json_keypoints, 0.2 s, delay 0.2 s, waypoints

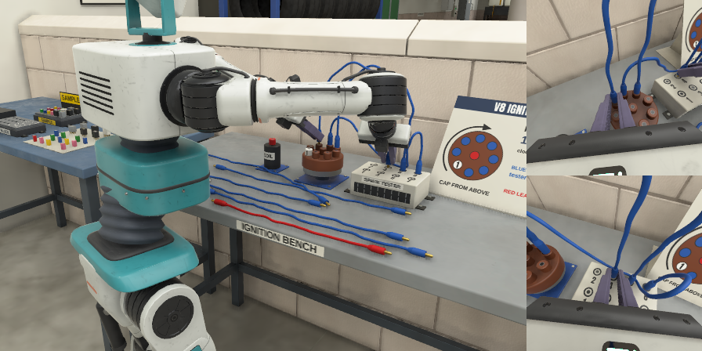R 688 -189 102, 65 31 -69, 43 -90 0, 15. L 623 37 134, 78 -6 -62, -8 -100 0, 15. Base. Camera -406 -948 521, 60 73 -34, 77 -64 -1
{"right": {"points": [609.1, -226.8, 184.2, 680.2, -173.5, 101.6, 695.0, -204.9, 101.4]}, "left": {"points": [529.0, 44.4, 208.0, 621.7, 19.6, 134.0, 624.6, 54.2, 134.1]}, "base": [0.0, 0.0, 0.000]}

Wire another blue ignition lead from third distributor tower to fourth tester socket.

{"right": {"points": [609.2, -227.4, 156.8, 682.7, -180.9, 73.4, 691.3, -199.3, 73.3]}, "left": {"points": [529.7, 45.5, 180.2, 622.5, 28.0, 105.5, 624.1, 47.9, 105.5]}, "base": [0.0, 0.1, 0.000]}
